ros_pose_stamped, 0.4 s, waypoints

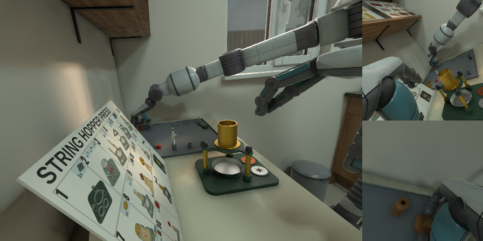R 978 -529 5, 0 0 -100, 94 -33 0, 24, tips 24 27 134, 25 89 135, 9 54 90. L 536 192 234, 26 -36 -90, -51 73 -45, 119, tips 21 14 152, 30 -130 154, 6 -130 154. Base. Camera 742 435 344, -1 -95 -30, -100 4 -7
right_pose: {position: {x: 0.9780, y: -0.5295, z: 0.0050}, orientation: {x: -0.816, y: -0.577, z: -0.001, w: 0.001}}
right_gripper: {position: 0.0243}
right_thumb: {thumb_x: 0.0241, thumb_y: 0.0265, thumb_z: 0.1337}
right_index: {index_x: 0.0249, index_y: 0.0886, index_z: 0.1352}
right_middle: {middle_x: 0.0086, middle_y: 0.0539, middle_z: 0.0898}
left_pose: {position: {x: 0.5355, y: 0.1919, z: 0.2338}, orientation: {x: -0.293, y: 0.928, z: -0.218, w: 0.071}}
left_gripper: {position: 0.1190}
left_thumb: {thumb_x: 0.0214, thumb_y: 0.0136, thumb_z: 0.1519}
left_index: {index_x: 0.0299, index_y: -0.1297, index_z: 0.1536}
left_middle: {middle_x: 0.0058, middle_y: -0.1303, middle_z: 0.1544}
base: {forward: 0.0000, left: 0.0000, turn_left: 0.000}

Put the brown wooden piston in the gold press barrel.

right_pose: {position: {x: 0.9766, y: -0.5281, z: 0.0263}, orientation: {x: -0.814, y: -0.581, z: -0.001, w: -0.003}}
right_gripper: {position: 0.0093}
right_thumb: {thumb_x: 0.0248, thumb_y: 0.0371, thumb_z: 0.1307}
right_index: {index_x: 0.0258, index_y: 0.0795, index_z: 0.1324}
right_middle: {middle_x: 0.0086, middle_y: 0.0543, middle_z: 0.0832}
left_pose: {position: {x: 0.5358, y: 0.1919, z: 0.2339}, orientation: {x: -0.294, y: 0.929, z: -0.213, w: 0.068}}
left_thumb: {thumb_x: 0.0213, thumb_y: 0.0135, thumb_z: 0.1519}
left_index: {index_x: 0.0300, index_y: -0.1296, index_z: 0.1536}
left_middle: {middle_x: 0.0058, middle_y: -0.1301, middle_z: 0.1545}
base: {forward: -0.0004, left: -0.0003, turn_left: 0.000}
